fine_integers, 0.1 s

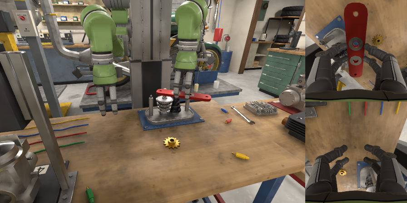R 429 -274 121, 0 0 -100, -100 1 0, 40, tips 19 -28 146, 18 28 147, -18 28 146, -18 -28 147. L 435 -6 151, 1 -1 -100, 83 -56 1, 38, tips 19 26 146, 18 -28 146, -18 -28 146, -18 26 146. Base. Camera 909 -245 363, -87 22 -43, 25 97 0
42940,-27350,12115,-22139,22283,-72,4043,1861,-2831,14647,1842,2813,14672,-1842,2771,14640,-1842,-2789,14679,43456,-600,15082,27635,14769,32,3795,1867,2562,14637,1842,-2833,14609,-1842,-2754,14605,-1842,2644,14593,0,0,0

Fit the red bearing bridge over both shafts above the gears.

42941,-27358,12117,-22139,22282,-89,4046,1862,-2817,14641,1842,2838,14665,-1842,2692,14656,-1842,-2719,14672,41119,-1001,15926,26514,16808,-82,2321,1859,625,13937,1842,-202,13706,-1842,-43,13601,-1842,-8,13598,-9,2,0
